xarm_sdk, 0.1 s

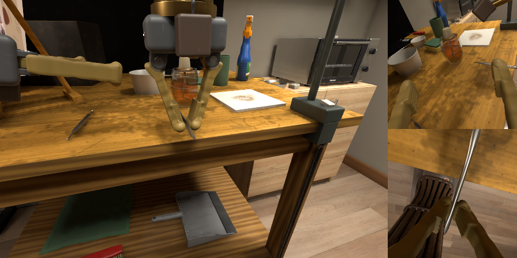R 401 -80 51, 0 0 -100, 0 -100 0, 4. L 490 40 110, 54 -81 -22, -83 -56 0, 100. Camera 176 -26 152, 86 -25 -45, -28 -96 0
right.set_servo_cartesian([401.0, -79.9, 50.8, -180.0, -0.1, 0.2])
right.set_gripper_position(38)
left.set_servo_cartesian([490.0, 40.0, 110.0, -179.4, -77.0, -56.9])
left.set_gripper_position(850)

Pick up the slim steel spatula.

right.set_servo_cartesian([373.2, -86.0, 88.0, -180.0, 1.5, 0.7])
right.set_gripper_position(0)
left.set_servo_cartesian([519.2, -2.7, 89.8, -179.1, -77.1, -57.0])
